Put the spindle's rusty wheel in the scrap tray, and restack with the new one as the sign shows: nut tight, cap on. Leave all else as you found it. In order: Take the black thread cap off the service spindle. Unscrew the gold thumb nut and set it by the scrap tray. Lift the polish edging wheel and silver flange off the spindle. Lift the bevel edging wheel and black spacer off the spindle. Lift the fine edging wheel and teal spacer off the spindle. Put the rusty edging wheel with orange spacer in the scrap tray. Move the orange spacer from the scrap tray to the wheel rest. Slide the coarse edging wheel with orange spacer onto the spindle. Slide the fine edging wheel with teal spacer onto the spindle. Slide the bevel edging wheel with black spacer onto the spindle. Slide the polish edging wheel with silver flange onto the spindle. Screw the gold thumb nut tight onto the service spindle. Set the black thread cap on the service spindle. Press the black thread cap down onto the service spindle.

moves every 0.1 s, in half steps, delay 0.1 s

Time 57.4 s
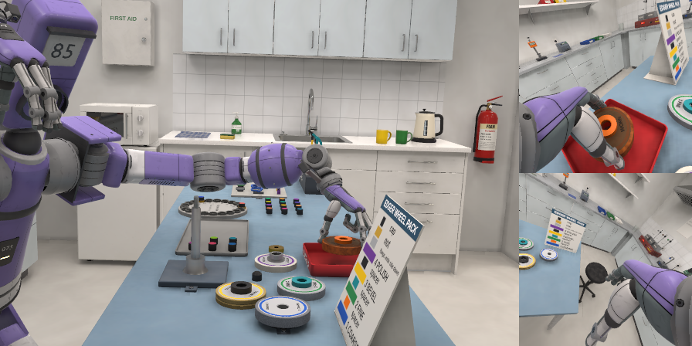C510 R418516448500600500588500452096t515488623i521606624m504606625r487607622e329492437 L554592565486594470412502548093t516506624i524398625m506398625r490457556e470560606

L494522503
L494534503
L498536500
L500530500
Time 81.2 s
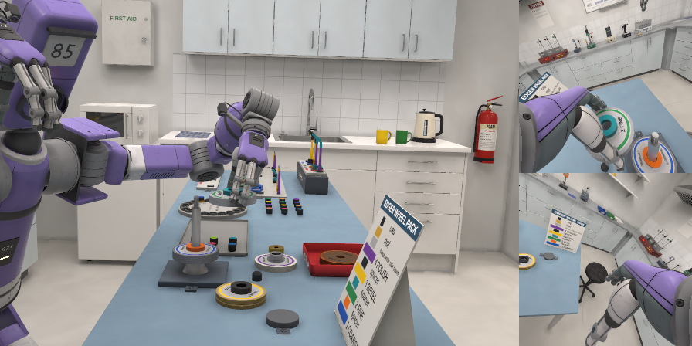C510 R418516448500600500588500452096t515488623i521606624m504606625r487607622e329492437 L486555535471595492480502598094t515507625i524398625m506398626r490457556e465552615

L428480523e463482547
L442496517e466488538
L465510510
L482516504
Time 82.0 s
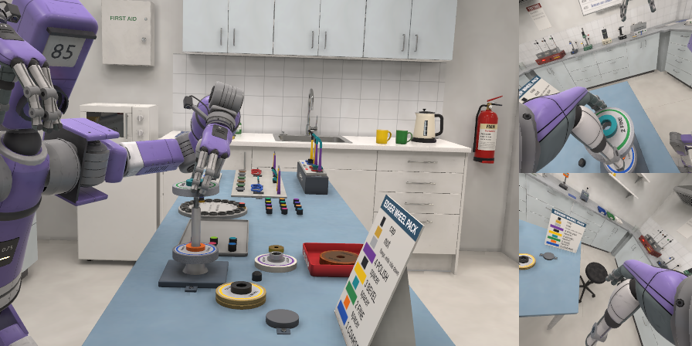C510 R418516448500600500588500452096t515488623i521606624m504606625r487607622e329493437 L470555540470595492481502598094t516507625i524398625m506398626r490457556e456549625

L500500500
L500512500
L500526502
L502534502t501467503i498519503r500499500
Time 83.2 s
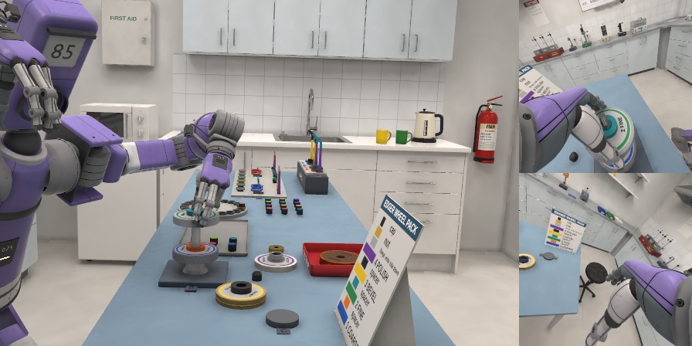C510 R418516448500600500588500452096t515488623i521606624m504606625r487607622e329493437 L470574539470595492481502598094t516507625i523398625m506399626r490457556e449550631

L500550502
L500538502
L500524500t500468503i499519503
L500512500
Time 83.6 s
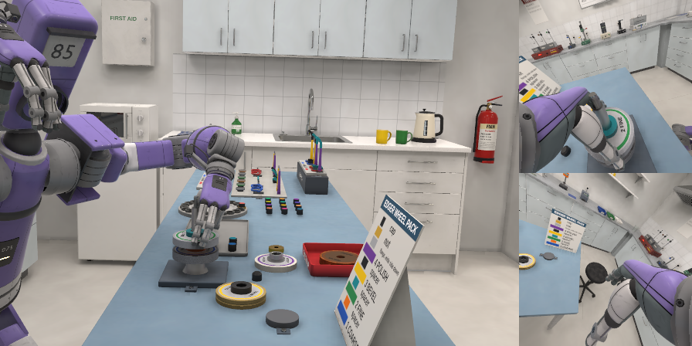C510 R418516448500600500588500452096t515488623i521606624m504606625r487607622e329493437 L470584540470595492481502598094t516507625i523398625m506398626r490457556e448550632

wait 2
L500504500t500484503i500510502m500508500
L500506500t500499500i499500500m500500501
Lt500501500i500499500m500499500
L500502500t500501500i500499500m500498500
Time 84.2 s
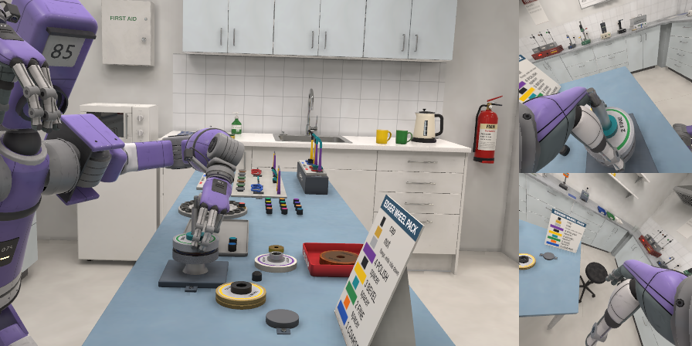C510 R418516448500600500588500452096t515488623i521606624m504606625r487607622e329493437 L470585539470595492481503598096t516509624i524397625m506397626r490457556e448550632

L500488500t500501500i500499500m500498500
L500470500t500501500i500499500
L501452496500504498500
L508446487501508496500m500499500r500502504
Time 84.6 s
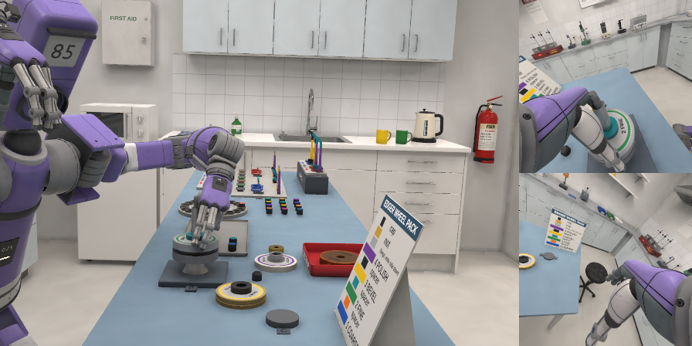C510 R418516448500600500588500452096t515488623i521606624m504606625r487607622e329493437 L471581539470595492481502598096t516511624i524395625m506395626r490457556e449550631

L528460464503516492500t499501500i500499500r500503506
L547480442503524488500r500503507e579532422
L554504431500528486500r500501505
L554520431500528484500t500501500r500500504
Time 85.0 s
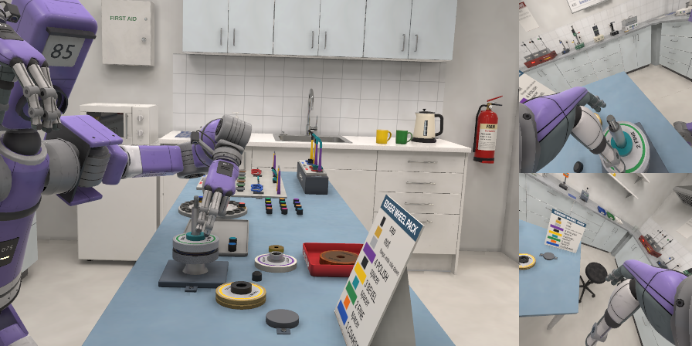C510 R418516448500600500588500452096t515488623i521606624m504606625r487607622e329493437 L478574531476597497494502600096t515512623i524395625m506394626r490460563e463556617

L551534435500530482500
L549540440498530482500
L546546444498528484500
L540550449498524486500m500499499
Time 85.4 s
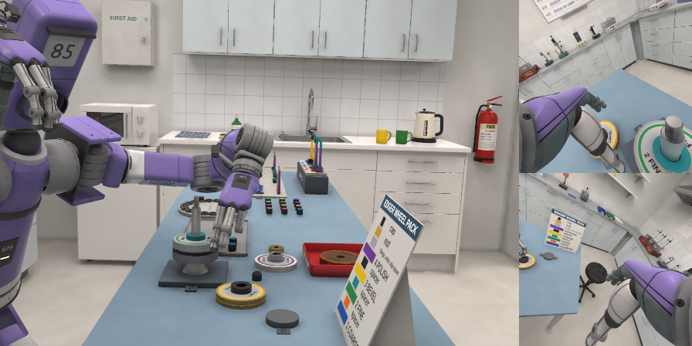C510 R418516448500600500588500452096t515488623i521606624m504606625r487607622e329493437 L489581517487599500516502599096t515512623i524396625m506394626r490460566e472562600

L531548460497520488500
L525544471497516490500
L514534484497510492500
L507524491
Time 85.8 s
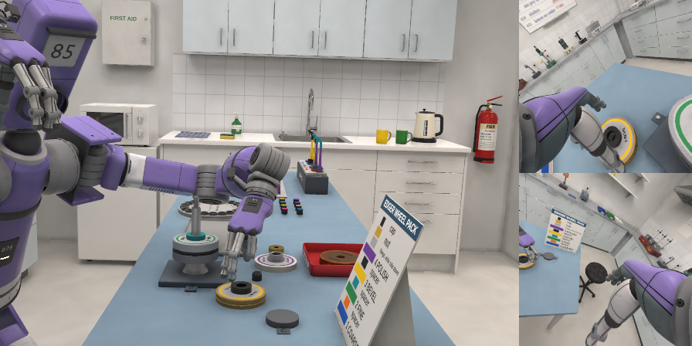C510 R418516448500600500588500452096t515488623i521606624m504606625r487607622e329493437 L495591510495600500530502595096t515512623i524396625m506394625r490460566e474566592

L502512498500502498500
hold
L500500500
hold
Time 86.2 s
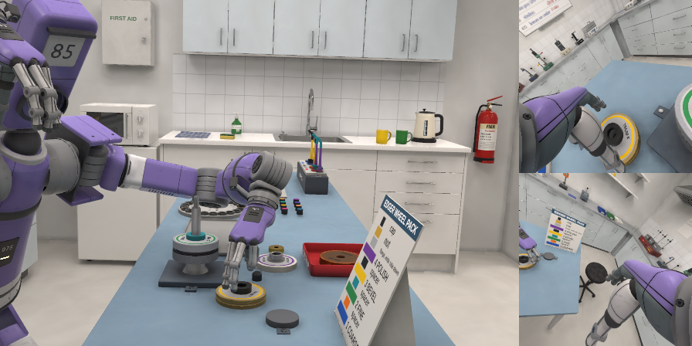C510 R418516448500600500588500452096t515488623i521606624m504606625r487607622e329493437 L496593509496600499532502595096t515512623i524396625m506394625r490460566e474567592

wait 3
L502510502
L505522505
L502532504
L500534502
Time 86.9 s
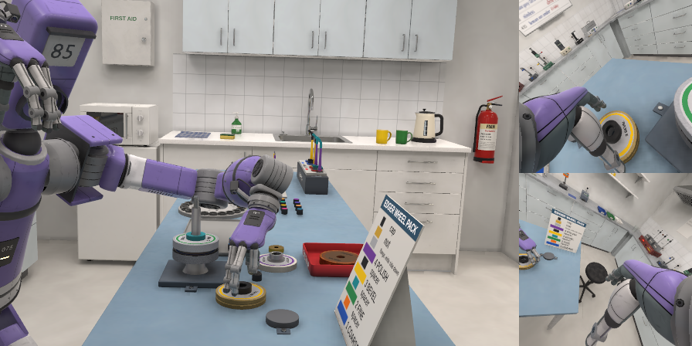C510 R418516448500600500588500452096t515488623i521606624m504606625r487607622e329493437 L496597510496600499532502595096t515512623i524396625m506394625r490460566e473569593

L500530500e497504506
L500520500
L500510500
hold
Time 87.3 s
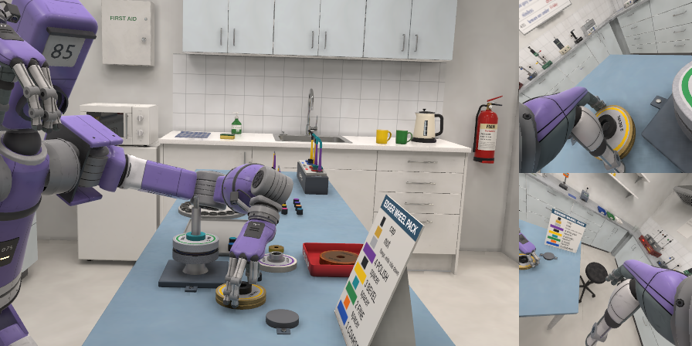C510 R418516448500600500588500452096t515488623i521606624m504606625r487607622e329493437 L496602509496600499532502595096t515512623i524395625m506394625r490460566e473569594

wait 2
Li500499499
Lt500491501i500501500m500506500
hold
Lt500492501m500506500
Lt500492502i500502501m500503501
Lt500480503i499509503m500509501r500500498
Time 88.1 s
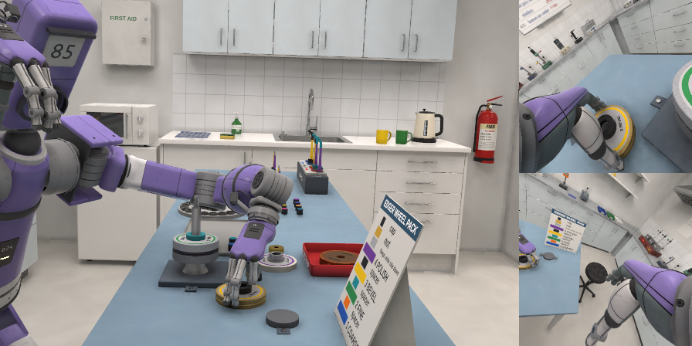C510 R418516448500600500588500452096t515488623i521606624m504606625r487607622e329493437 L496602509496600499532502595096t515508624i524396625m506397625r490460566e473570594

Lt501467502i499515504m500516501r500500497
L500492500t501463501i499517504m500518500
L500478500i499517504m500518500r500500497
L500456500500498500500r500500497
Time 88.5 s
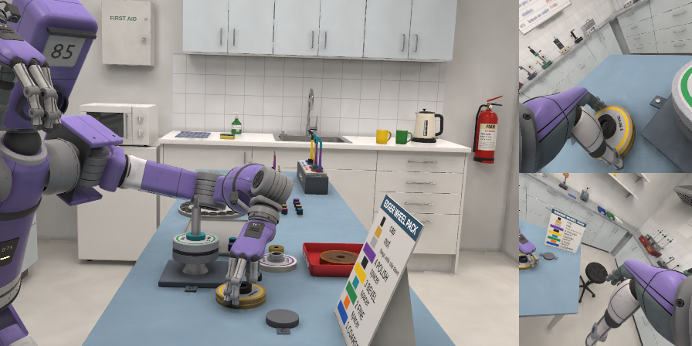C510 R418516448500600500588500452096t515488623i521606624m504606625r487607622e329493437 L496600510496600499532502595093t515506624i524397625m506398625r490459562e473569594

L498436500500494500500
L493418505500490500500r500500497
L488404514500484500500
L481398523500480500500
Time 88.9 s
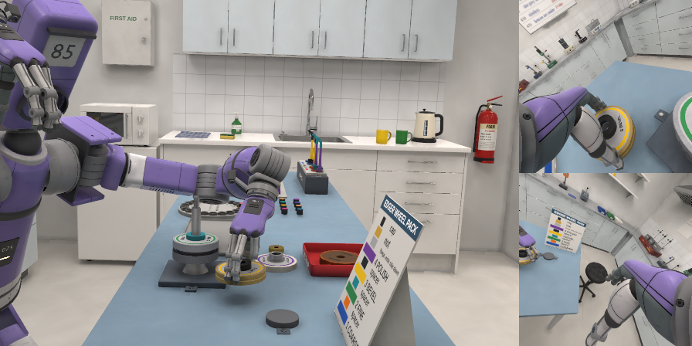C510 R418516448500600500588500452096t515488623i521606624m504606625r487607622e329493437 L495585511496600499525502597093t515506624i524397625m506398625r490459559e474563595

L474400531500476500500r500499498
L466404538500476500500e489456540
L461410545500474500500e484456546
L454414552500474500500t502464500r500499499e478460551
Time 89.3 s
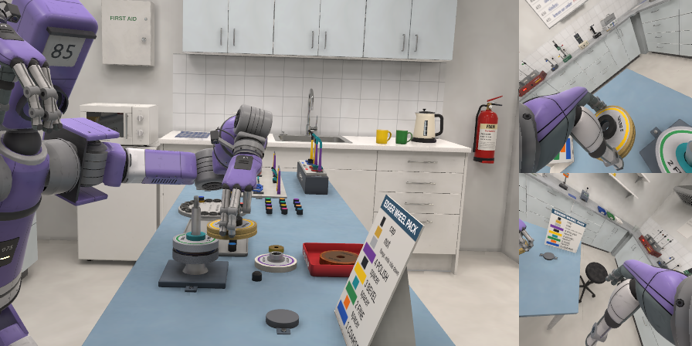C510 R418516448500600500588500452096t515488623i521606624m504606625r487607622e329493437 L489565519497600498507502600093t515506624i524397625m506398625r490458557e472554602

L448424557500474500500e472464554
L445434561500476502500
L443448563500478502500
L447470561500482502500
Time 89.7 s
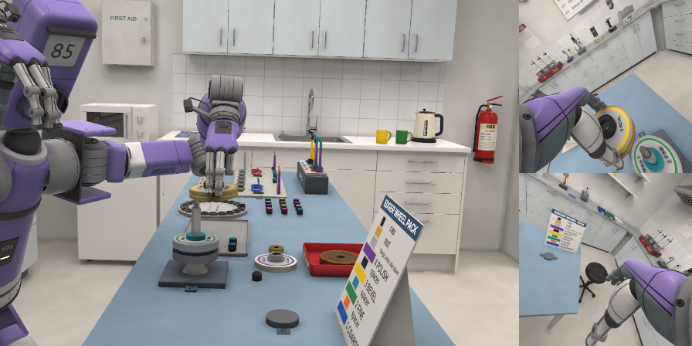C510 R418516448500600500588500452096t515488623i521606624m504606625r487607622e329493437 L477551531497600498489502599093t515506624i524397625m506398625r490458556e465548614

L456496550500486500500
L470516534500490500500
L484524518500494502500
L495518505
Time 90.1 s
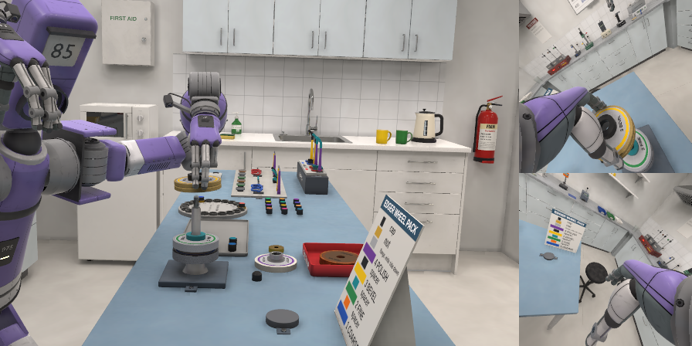C510 R418516448500600500588500452096t515488623i521606624m504606625r487607622e329493437 L470553539497600497481502598093t515506624i524397625m506398625r490458556e457547624

L498508500
L500500500500500500500
hold
hold
L500512500
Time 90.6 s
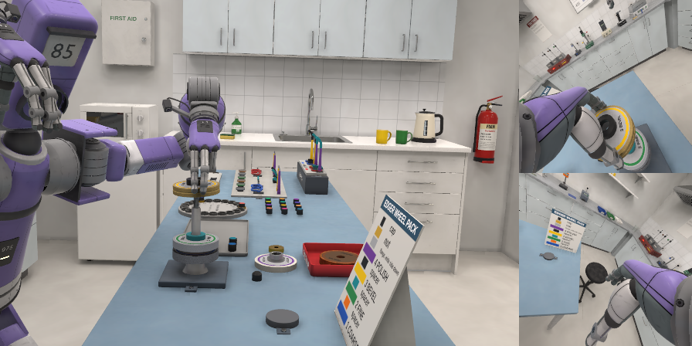C510 R418516448500600500588500452096t515488623i521606624m504606625r487607622e329493437 L470554539497600497480502598093t515506624i524397625m506398625r490458556e456547625

L500526502
L498534502
L500536502
L500536500
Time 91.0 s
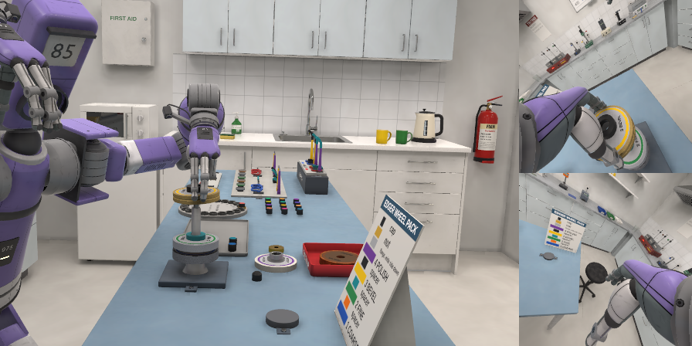C510 R418516448500600500588500452096t515488623i521606624m504606625r487607622e329493437 L470560540497600497481502598093t515506624i524397625m506398625r490458556e452548628

L500536500
L498538500
L500538500
L500540500t503464501r500499499
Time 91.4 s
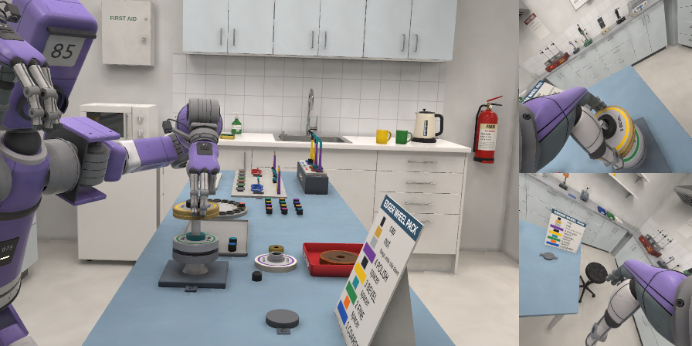C510 R418516448500600500588500452096t515488623i521606624m504606625r487607622e329493437 L470570540497600497481502598093t515506624i524397625m506398625r490458556e449548631

L500542500
L500536500
L498524500
L498510500
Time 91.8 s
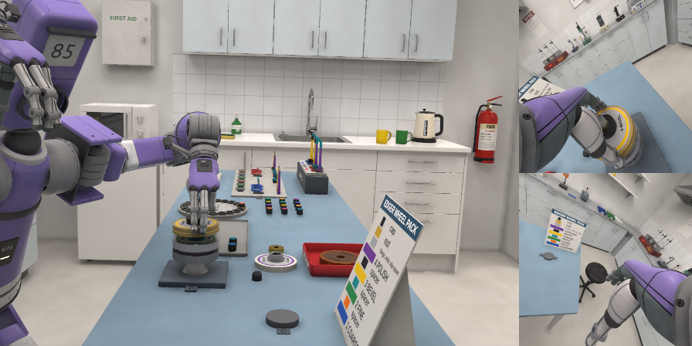C510 R418516448500600500588500452096t515488623i521606624m504606625r487607622e329493437 L470577540497600497481502598093t516506624i524397625m506398625r490457555e446547633

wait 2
L500506500t501473502i499513503m500513500
Lt500491501i500504501m500505500
Lt500501500i500499500m500499500
L500502500t500501500i500499500m500498500
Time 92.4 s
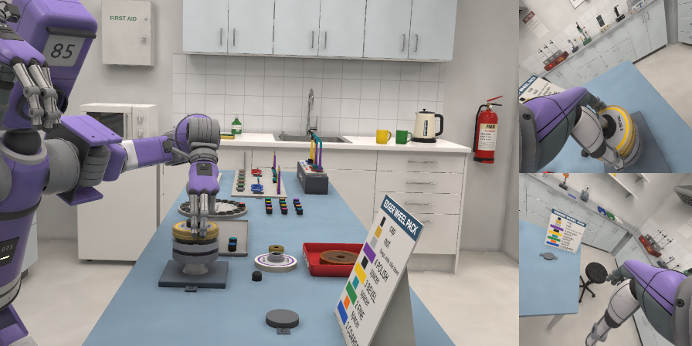C510 R418516448500600500588500452096t515488623i521606624m504606625r487607622e329493437 L470577539497600497480503598095t516507624i523397625m506398625r490457555e446547633

L498488502t500501500i500498499m500498500
L502470504t500501500i500499500m500497500
L515456508t500502500
L532454514t500503499m500498500r500501503
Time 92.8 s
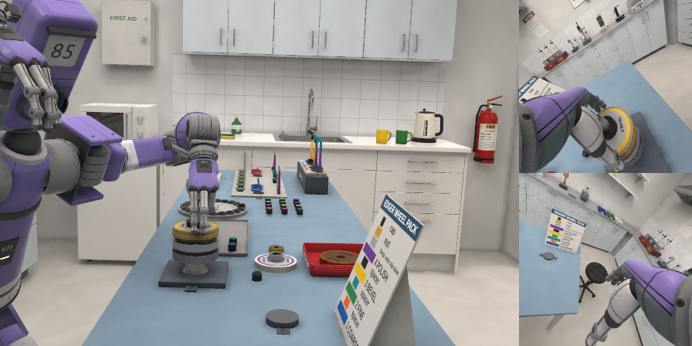C510 R418516448500600500588500452096t515488623i521606624m504606625r487607622e329493437 L471574540497600497480502598096t515510624i524395624m506395625r490457555e447547632

L558476527r500503506
L580504541i500499500r500502507
L592526547r500502506
L594538547r500500505
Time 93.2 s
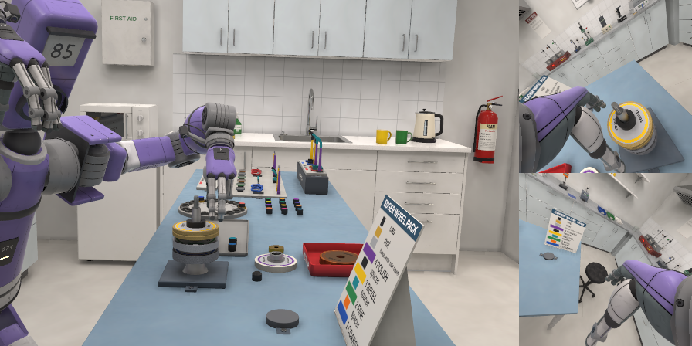C510 R418516448500600500588500452096t515488623i521606624m504606625r487607622e329493437 L484570546497600497481502598096t516512623i524394624m506394625r490459562e448548632

L592546545r500500503
L586550542r500500502
L579556539
L571560536
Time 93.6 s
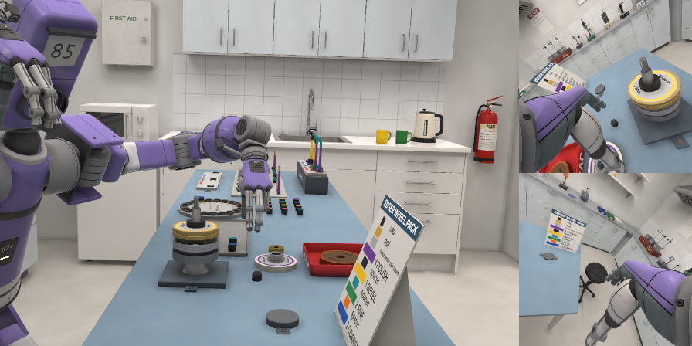C510 R418516448500600500588500452096t515488623i521606624m504606625r487607622e329493437 L503580556496600497481502598096t516512623i523395625m506394625r490460566e451551629

L556556527
L541550519e509504493
L526540513e505500495
L511526507e498506500
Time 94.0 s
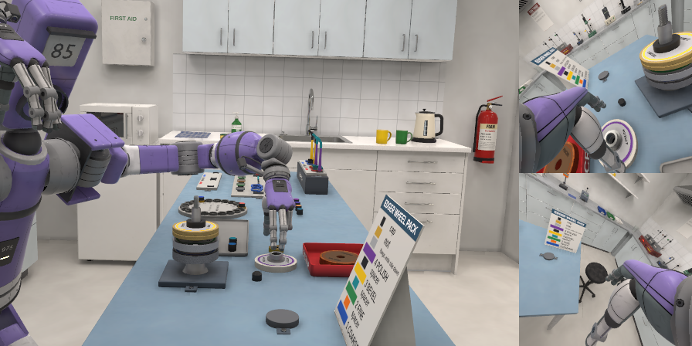C510 R418516448500600500588500452096t515488623i521606624m504606625r487607622e329493437 L514592561496600497481502598096t516512623i523395625m506394625r490460566e454553627

L502516502e500504500
hold
L500500500
hold
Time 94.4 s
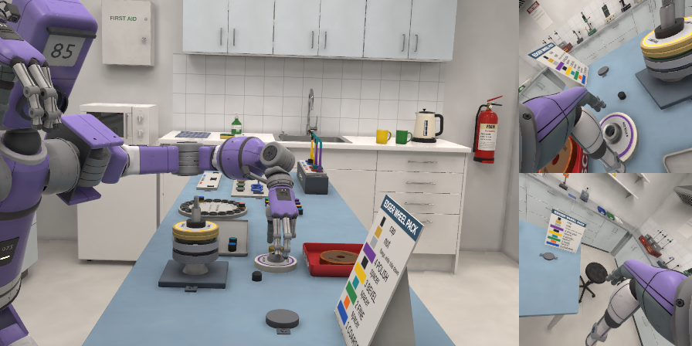C510 R418516448500600500588500452096t515488623i521606624m504606625r487607622e329492437 L515594562497600497481502598096t516512623i523395625m506394625r490460566e453554627

hold
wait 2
L502510500
L504522498
L502532498
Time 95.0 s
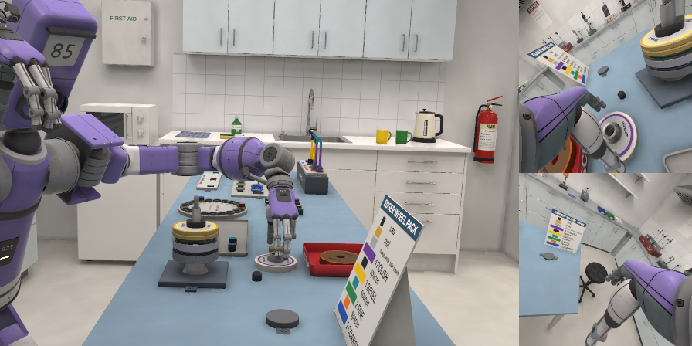C510 R418516448500600500588500452096t515488623i521606624m504606625r487607622e329492437 L515597561497600497481502598096t516512623i523395625m506394625r490460566e454554627

L502534500
L500528500
L500520500
hold
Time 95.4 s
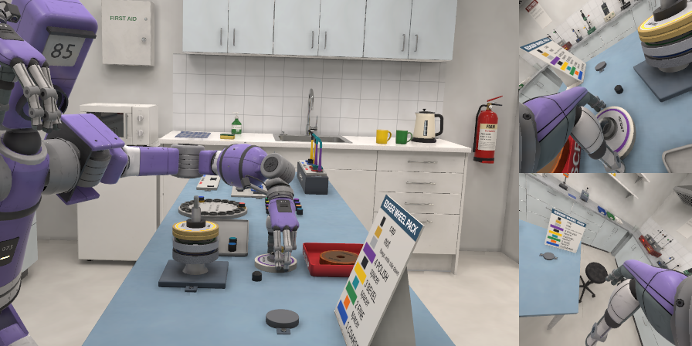C510 R418516448500600500588500452096t515488623i521606624m504606625r487607622e329492437 L515603561497600497481502598096t516512623i523395625m506394625r490460566e454556627

L500502500
L500500500
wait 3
Lt499490502i500506501m500506500
Li500506501m500510500
Lt500491502i500502500m500501500
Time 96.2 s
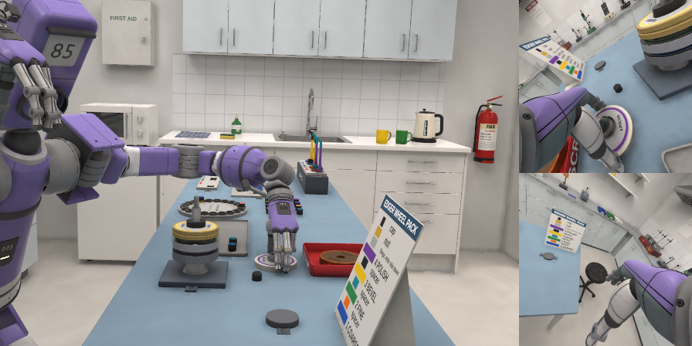C510 R418516448500600500588500452096t515488623i521606624m504606625r487607622e329492437 L515603561497600497481502598096t515509623i524398625m506399625r490460566e454556627

Lt501480503i500506502m500503501r500500498
Lt502467503i499512503m500509501r500500497
Lt502462502i499516504m500514501
L500492498r500500497
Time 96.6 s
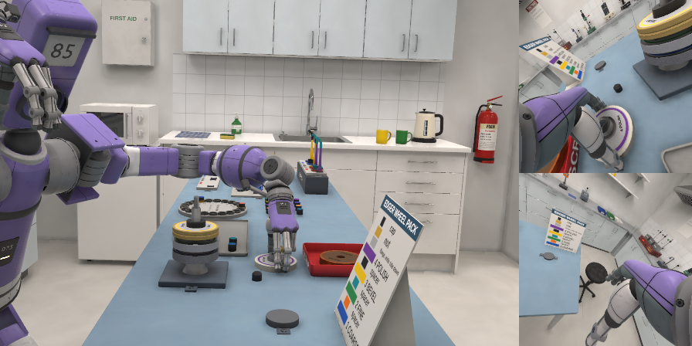C510 R418516448500600500588500452096t515488623i521606624m504606625r487607622e329492437 L515603562497600497480502598094t515507624i524397625m506398626r490460564e453555627

L500478498t502463500i499518503m500515500r500500497
L495456495t502464500
L485436494m500516500r500500497
L472418487
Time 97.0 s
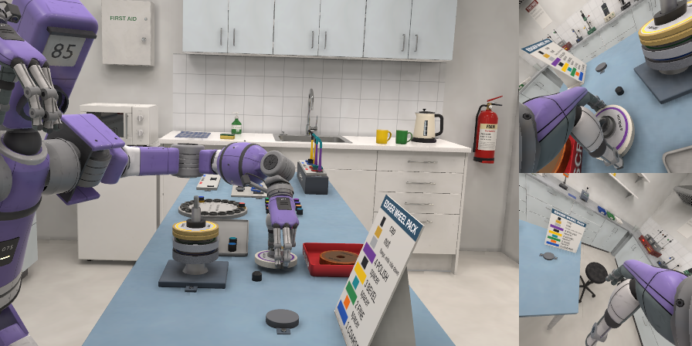C510 R418516448500600500588500452096t515488623i521606624m504606625r487607622e329492437 L514595561497600497481502598093t515505624i524397625m506397626r490460560e453554627

L459408481i499519504r500499497
L449408476
L442410471
L436412468i499520504r500499499
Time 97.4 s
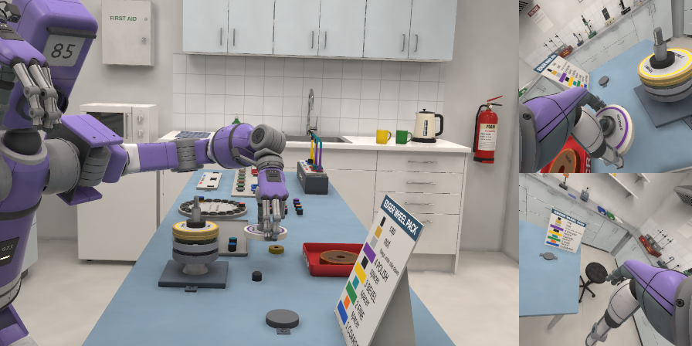C510 R418516448500600500588500452096t515488623i521606624m504606625r487607622e329492437 L505579557497600497480502598093t516505624i524396625m506397626r490459557e452550629

L431414466
L431422466
L427424463t501466501r500499499
L423432461
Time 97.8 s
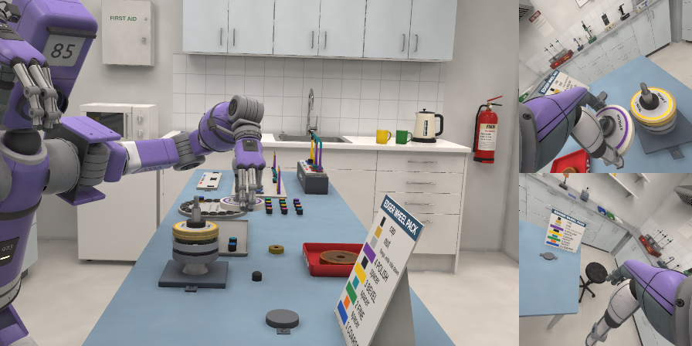C510 R418516448500600500588500452096t515488623i521606624m504606625r487607622e329492437 L491561550497600497480502598093t515505624i524396625m506397626r490458557e453549627

L421440461e520488483
L427460463e517488488
L438488467
L455510477
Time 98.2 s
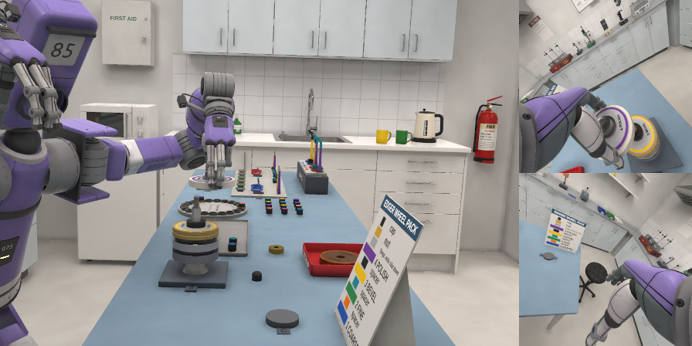C510 R418516448500600500588500452096t515488623i521606624m504606625r487607622e329492437 L475551542498600497480502598093t515505624i524397625m506398626r490457556e457546624

L474522489
L492520497
L500510500
hold
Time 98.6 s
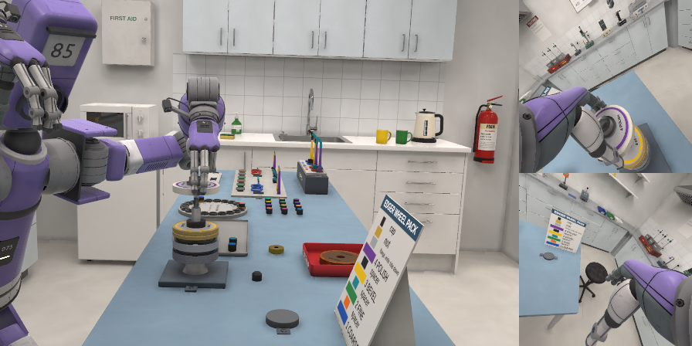C510 R418516448500600500588500452096t515488623i521606624m504606625r487607622e329492437 L470555539497600497480502598093t515505624i524397625m506398626r490457556e455547626

hold
hold
L500510500
L498524502
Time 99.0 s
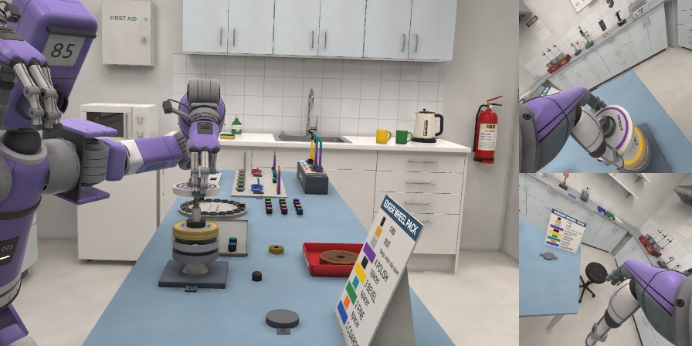C510 R418516448500600500588500452096t515488623i521606624m504606625r487607622e329492437 L470555539497600497481502598093t515505624i524397625m506398626r490457556e455547626

L498532502
L500532502
L500532500
L500532500
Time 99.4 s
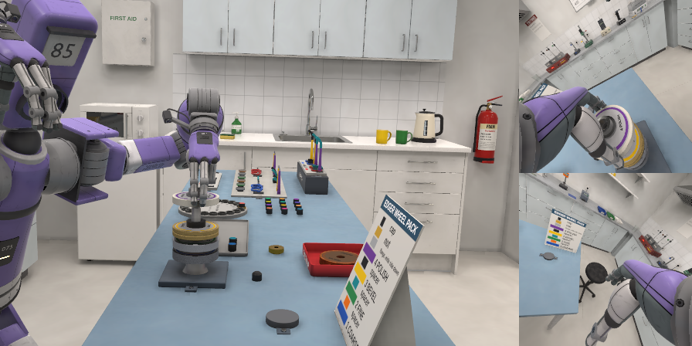C510 R418516448500600500588500452096t515488623i521606624m504606625r487607622e329492437 L470562540497600497481502598093t515505624i524397625m506398626r490457556e451547629

L500532500
L500530500
L500526500
L500518500
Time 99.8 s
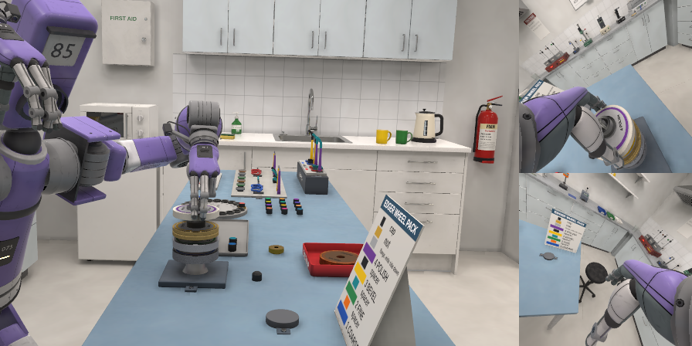C510 R418516448500600500588500452096t515488623i521606624m504606625r487607622e329492437 L470569540497600497481502598093t515505624i524397625m506398626r490457556e448547632

L500508500t502466501i498520504
hold
L500502500
hold
L500504500t501474502i499515503m500512501
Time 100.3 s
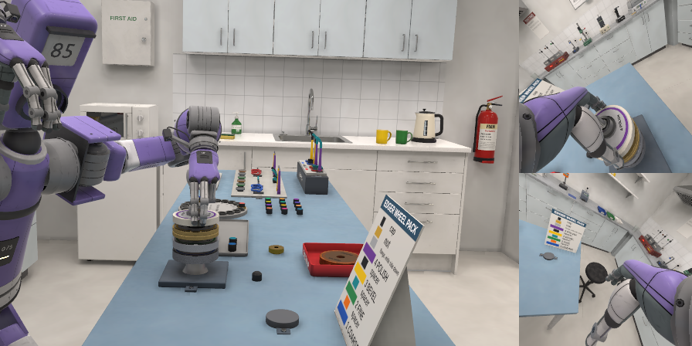C510 R418516448500600500588500452096t515488623i521606624m504606625r487607622e329492437 L470571540497600497481502598093t516506624i523397625m506398625r490457556e448547632

L500506500t500491501i500505501m500504500
Lt500501500i500499500m500499500
Lt500501500i500499500m500499500
L500498500t500501500i500499500m500498500
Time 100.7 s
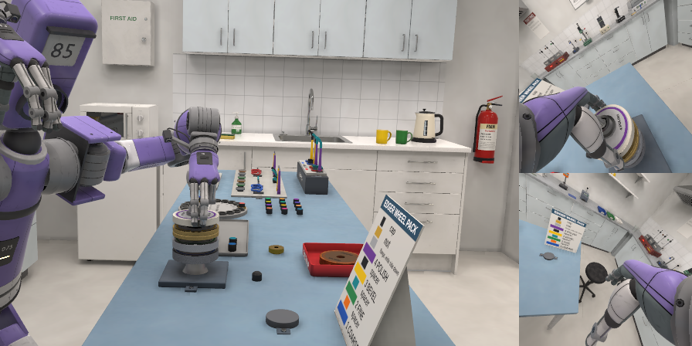C510 R418516448500600500588500452096t515488623i521606624m504606625r487607622e329492437 L470571540497600497481502598096t515508624i524395624m506396625r490457556e448547632

L500486500t500501500m500498500
L500468502500498500500t500501500
L507452509500496500500t500502499r500500501
L519448520500494500500t500502499r500501505
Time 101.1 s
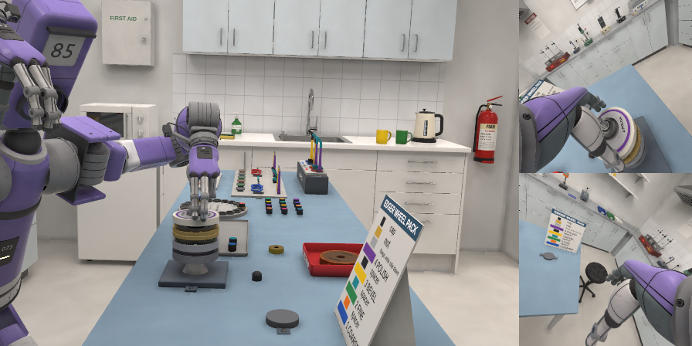C510 R418516448500600500588500452096t515488623i521606624m504606625r487607622e329492437 L471566540497600497479502598096t515510624i523395624m506394625r490457556e449547631

L541468541502488498500t500502499r500503506
L560492561502484498500m500499500r500503507
L569514570502482500500t500501500r500501505
L571528572502480500500i500499500r500500504
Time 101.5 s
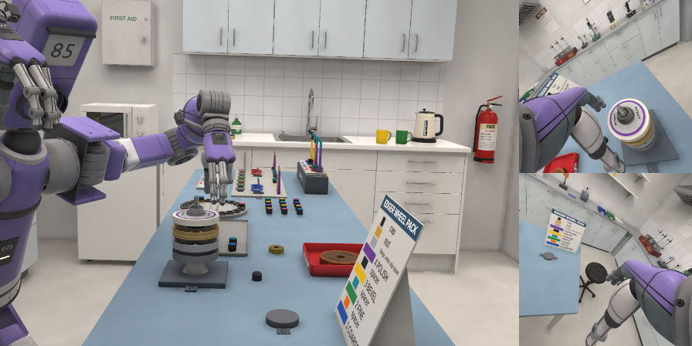C510 R418516448500600500588500452096t515488623i521606624m504606625r487607622e329492437 L482563551498600498469502595096t515512623i523395624m506394625r490460564e444545634

L571536572502478498500
L569540570502478498500e468494518
L567544568502478498500
L565550567502478498500
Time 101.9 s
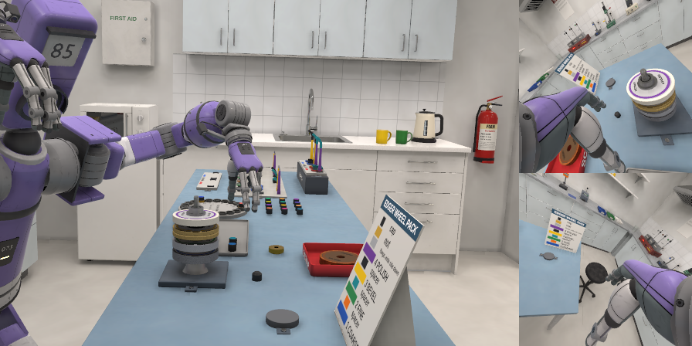C510 R418516448500600500588500452096t515488623i521606624m504606625r487607622e329493437 L497571566499600498455501589096t515512623i523395625m506394625r490460566e437543638

L564556565502476498500
L562558561502478498500
L557560557502480500500
L548560550502484500500
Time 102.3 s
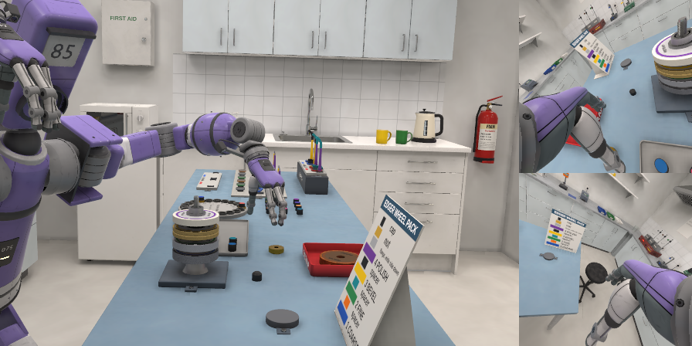C510 R418516448500600500588500452096t515488623i521606624m504606625r487607622e329493437 L510583580499600499441501581096t515512623i523395625m506394625r490460566e435543639

L539558538502486498500
L527554527502488498500
L516542514502492500500
L507530507
